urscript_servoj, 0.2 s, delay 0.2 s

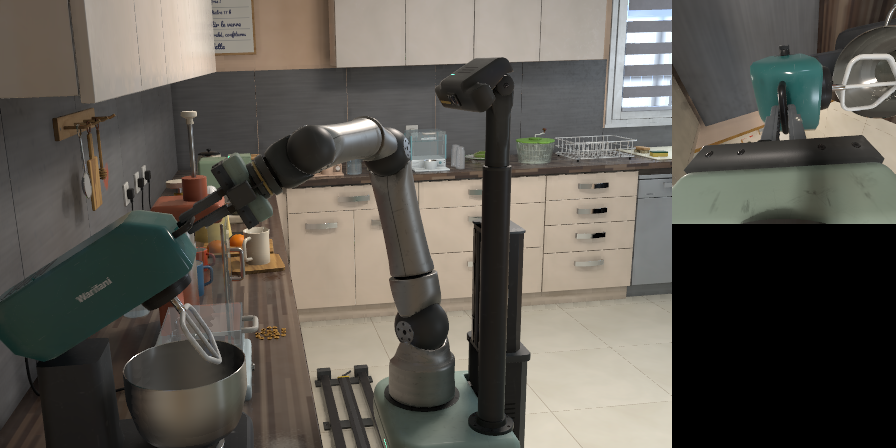R joints 54 13 116 93 -69 65 -17, 478 285 431, 88 2 -47, -47 -1 -88, 11. Torso joints 471. Base. Camera 348 1360 673, -9 -97 -23, -99 10 -3
servoj([0.9393, 0.2191, 2.0201, 1.6275, -1.1996, 1.1421, -0.2937])
rq_move(230)
set_torso([0.471])
set_base([0.000, 0.000, 0.0000])

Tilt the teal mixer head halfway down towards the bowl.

servoj([0.9854, 0.2670, 2.1264, 1.7366, -1.2887, 1.1754, -0.1849])
rq_move(255)
set_base([0.000, 0.000, -0.0001])
